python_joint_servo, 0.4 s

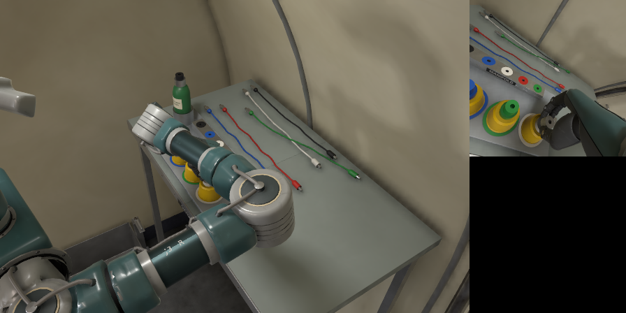R joints 100 15 -95 109 -117 100 -69, 500 60 75, 2 -2 -100, 94 -33 2, 13, tips 15 36 123, 24 62 125, 6 66 125, -10 43 56, -22 42 51. Torso joints 625. Base. Camera 75 -530 794, 49 56 -67, 75 -66 0
arm.servo_j([1.738, 0.263, -1.653, 1.905, -2.050, 1.749, -1.204])
arm.gripper.move(0.013)
arm.move_thumb(0.015, 0.036, 0.123)
arm.move_index(0.024, 0.062, 0.125)
arm.move_middle(0.006, 0.066, 0.125)
arm.move_ring(-0.010, 0.043, 0.056)
arm.move_little(-0.022, 0.042, 0.051)
torso.move(0.625)
base.move(0.000, 0.000, 0.000)

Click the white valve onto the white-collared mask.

arm.servo_j([1.735, 0.263, -1.655, 1.906, -2.051, 1.747, -1.202])
arm.gripper.move(0.011)
arm.move_thumb(0.014, 0.035, 0.123)
arm.move_ring(-0.011, 0.043, 0.056)
